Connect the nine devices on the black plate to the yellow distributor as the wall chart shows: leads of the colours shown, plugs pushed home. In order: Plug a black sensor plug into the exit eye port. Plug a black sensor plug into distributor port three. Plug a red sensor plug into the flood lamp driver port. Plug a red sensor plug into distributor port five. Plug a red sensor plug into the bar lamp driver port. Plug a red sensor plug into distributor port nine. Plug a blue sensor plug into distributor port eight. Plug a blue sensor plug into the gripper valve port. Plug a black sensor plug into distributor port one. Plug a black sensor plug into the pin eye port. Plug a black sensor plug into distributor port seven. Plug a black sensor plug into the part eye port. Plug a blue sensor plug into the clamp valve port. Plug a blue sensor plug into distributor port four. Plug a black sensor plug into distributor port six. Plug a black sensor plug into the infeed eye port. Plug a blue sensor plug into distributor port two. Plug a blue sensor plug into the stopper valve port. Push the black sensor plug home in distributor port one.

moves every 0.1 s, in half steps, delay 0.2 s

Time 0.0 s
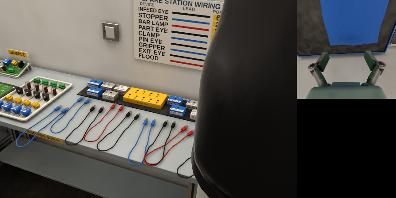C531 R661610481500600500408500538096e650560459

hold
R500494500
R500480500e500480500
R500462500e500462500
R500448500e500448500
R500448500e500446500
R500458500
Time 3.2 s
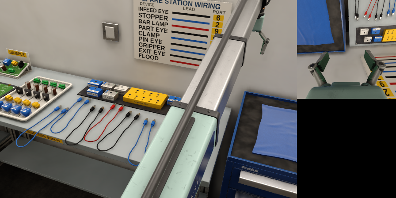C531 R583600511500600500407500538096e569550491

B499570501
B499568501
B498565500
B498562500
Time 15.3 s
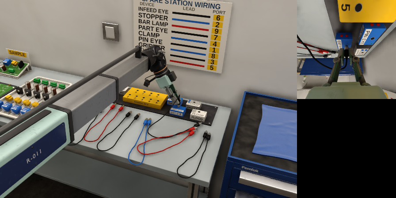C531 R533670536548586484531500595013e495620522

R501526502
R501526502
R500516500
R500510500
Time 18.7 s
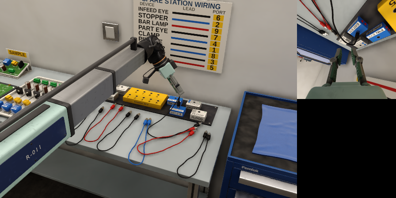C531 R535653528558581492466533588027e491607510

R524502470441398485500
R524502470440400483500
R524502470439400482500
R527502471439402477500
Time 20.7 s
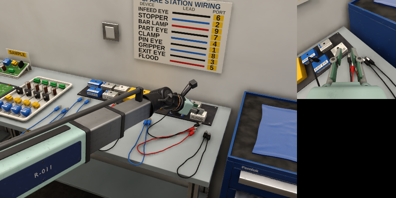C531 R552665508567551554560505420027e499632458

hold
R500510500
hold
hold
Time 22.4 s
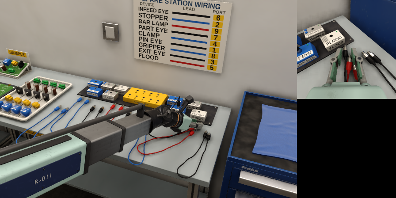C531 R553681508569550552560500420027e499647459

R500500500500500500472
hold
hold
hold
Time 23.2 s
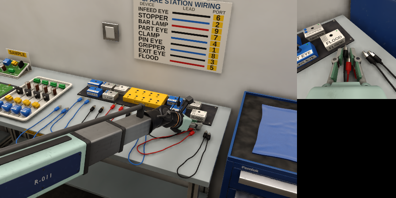C531 R553682508569550552560500420021e499647459

hold
hold
hold
hold
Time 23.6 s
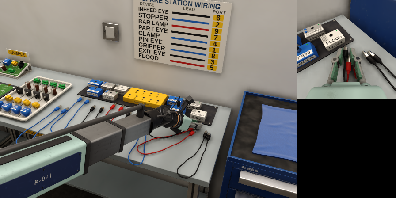C531 R553682508569550552560500420021e499647459

hold
hold
hold
hold
hold
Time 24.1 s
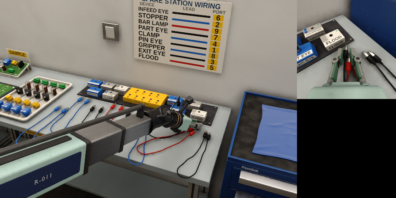C531 R553682508569550552560500420020e499647459

hold
hold
hold
hold
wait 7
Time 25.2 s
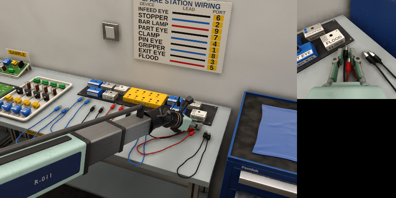C531 R553682508569550552560500420020e499647459

hold
hold
hold
hold
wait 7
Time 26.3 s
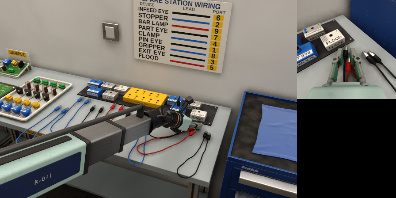C531 R553681508569550552560500420020e499647459

hold
hold
hold
hold
hold
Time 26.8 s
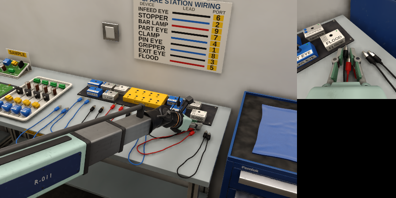C531 R553681508569550552560500420020e499647459

hold
R500502500
hold
hold
hold
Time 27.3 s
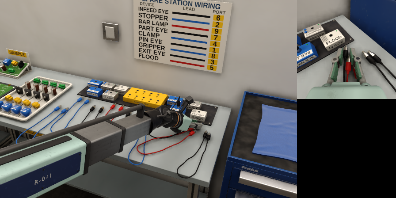C531 R553681508569550552560500420020e499647459

hold
hold
hold
hold
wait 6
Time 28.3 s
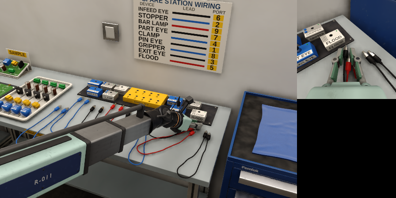C531 R553681508569550552560500420020e499647459

hold
hold
hold
hold
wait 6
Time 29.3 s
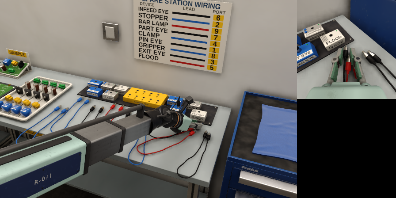C531 R553681508569550552560500420021e499647459

hold
hold
hold
hold
hold
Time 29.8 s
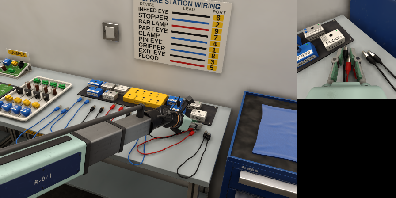C531 R553681508569550552560500420021e499647459

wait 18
R500502500500500500510
R500502500500500500507
hold
hold
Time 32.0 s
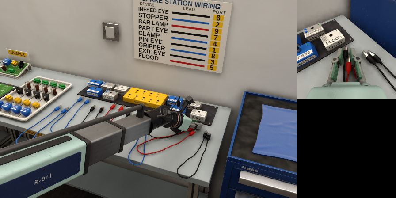C531 R553681508569550552560500420021e499647459

hold
hold
R505498504
R509498508
R510498510
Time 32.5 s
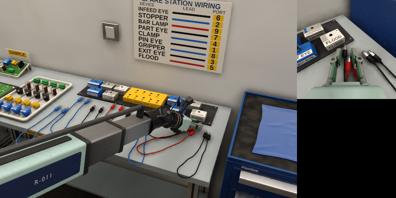C531 R553682508569550552560500420028e499647459

R510498510
R508498507
R506498506
hold
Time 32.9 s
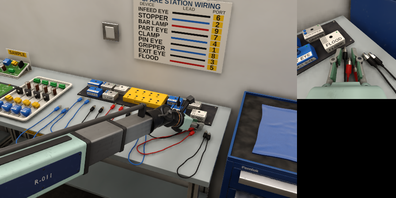C531 R554681509569550552560500420028e501647460

hold
R500500500
hold
hold
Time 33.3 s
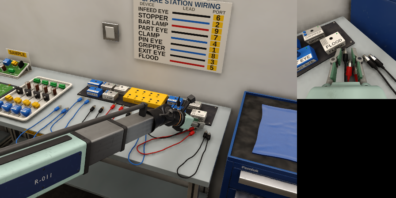C531 R555681510569550552560500420028e501646461

R500500500500500500472
hold
hold
hold
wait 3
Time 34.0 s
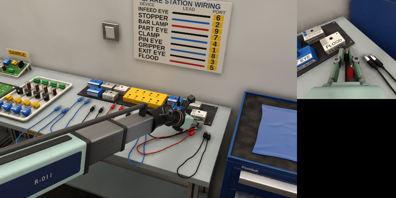C531 R555681510569550552560500420014e501646461

hold
hold
R496498500
R492496502
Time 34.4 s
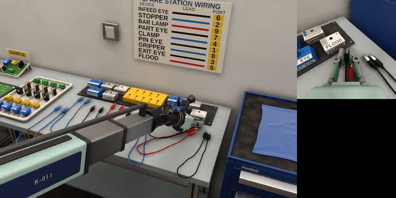C531 R555681510569550552560500420014e501646461

R480494505
R470494508
R462498510
R459500509
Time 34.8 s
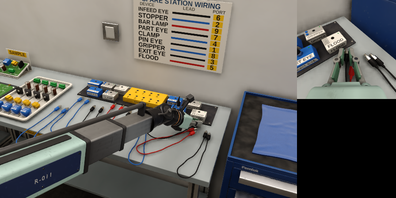C531 R552681510569550552560500420014e499646461

R464504509
R472506507
R484506504
hold
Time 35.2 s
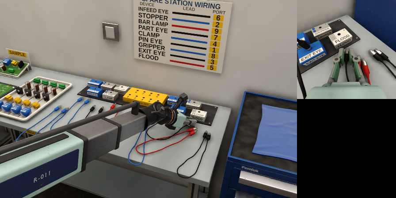C531 R546681512569550552560500420014e493646462

hold
hold
R498500501500500500513
hold
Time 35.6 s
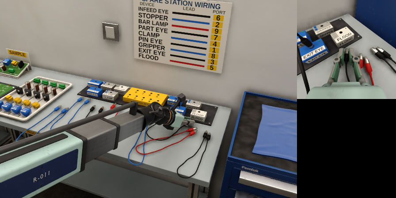C531 R546681512569550552560500420014e493646462

hold
R500500500
hold
hold
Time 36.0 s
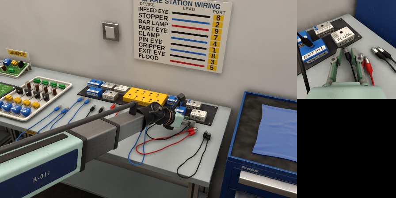C531 R545681512569550552560500420027e493646463

hold
hold
hold
hold
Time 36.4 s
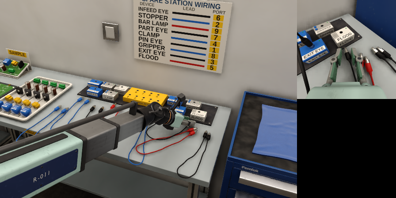C531 R545681512569550552560500420027e493646463

R500500496500492500500
R498502492500482500500
R497504486500476500500
R497502486500474500500
R497502490500480500500
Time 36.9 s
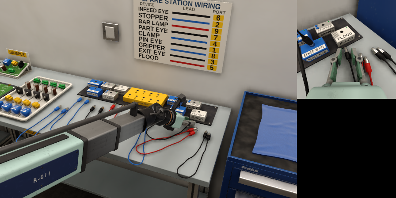C531 R545682511565550556565500424027e494647459

R499500494500486500500
hold
hold
hold
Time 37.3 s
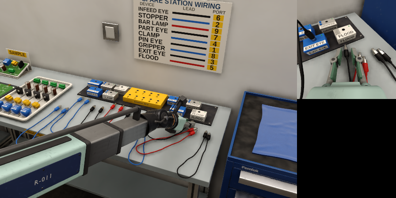C531 R545682510560550562572500431027e496647455

hold
hold
hold
hold
